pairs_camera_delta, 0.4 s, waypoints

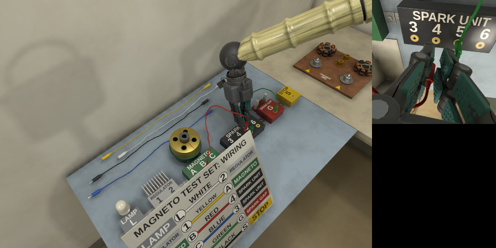R 198 -18 891, 23 82 53, 88 -40 23, 11. Camera 1626, -7 -59 -81

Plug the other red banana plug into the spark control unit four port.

position x=+2 y=+14 z=+20 grip=-11
